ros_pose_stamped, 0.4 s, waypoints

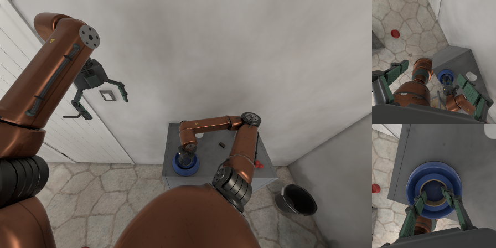R 326 -299 54, 9 -2 -100, -18 -98 0, 57. L 575 -92 469, 0 0 -100, 0 -100 0, 138. Camera 72 -54 825, 47 -45 -76, -69 -72 0
right_pose: {position: {x: 0.3265, y: -0.2988, z: 0.0538}, orientation: {x: 0.995, y: -0.090, z: 0.046, w: 0.006}}
right_gripper: {position: 0.0565}
left_pose: {position: {x: 0.5755, y: -0.0918, z: 0.4691}, orientation: {x: -1.000, y: -0.001, z: 0.000, w: 0.000}}
left_gripper: {position: 0.1380}

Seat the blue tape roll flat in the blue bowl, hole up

right_pose: {position: {x: 0.3261, y: -0.2987, z: 0.0515}, orientation: {x: 0.995, y: -0.088, z: 0.045, w: 0.006}}
right_gripper: {position: 0.0465}
left_pose: {position: {x: 0.5756, y: -0.0922, z: 0.4690}, orientation: {x: -1.000, y: -0.001, z: 0.000, w: 0.000}}
